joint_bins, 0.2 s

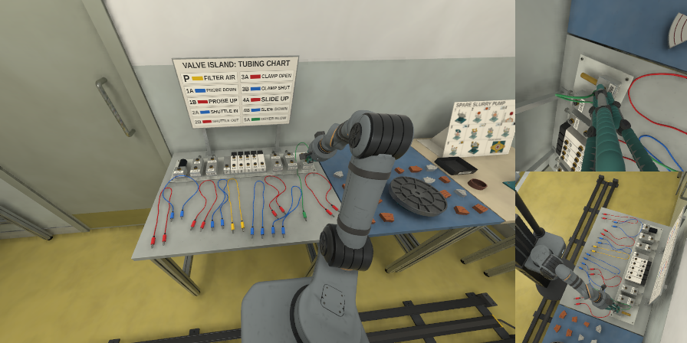R joints 33 -20 16 115 23 18 -13, 670 -154 72, 59 0 -81, -39 -87 -28, 14. Torso joints 592. Base. Head -5 44. Camera 22 162 631, 72 -6 -69, -9 -100 0

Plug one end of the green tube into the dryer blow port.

128 129 128 127 126 130 128 1 128 128 128 128 128 128
